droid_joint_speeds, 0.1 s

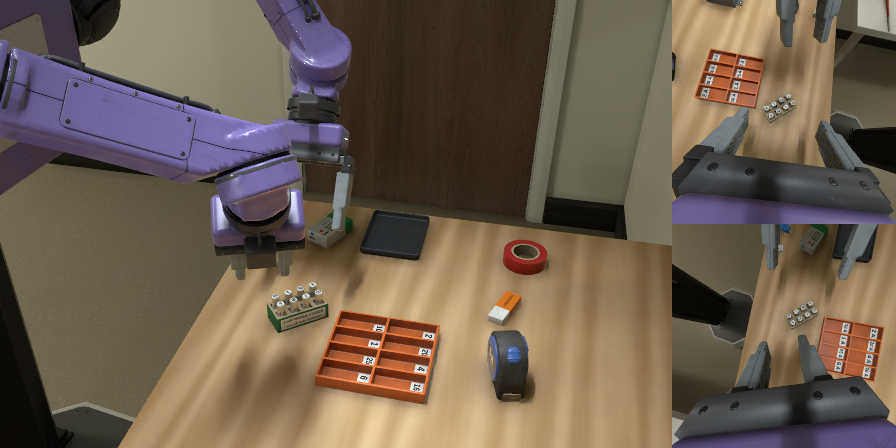R joints 126 16 39 84 5 -71 106, 511 -40 944, -23 41 -89, 87 49 0, 40. L joints 146 4 8 109 59 -45 75, 499 91 927, 9 -58 -81, -99 -14 -1, 94. Torso joints 700. Camera 877 -688 1486, -32 77 -55, 93 38 -1

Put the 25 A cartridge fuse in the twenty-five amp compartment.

[-0.10, 0.06, 0.01, 0.05, 0.04, 0.26, -0.06, 0.58, -0.13, 0.41, 0.23, 0.23, 0.35, 0.65, -0.67, 0.00, 0.000]
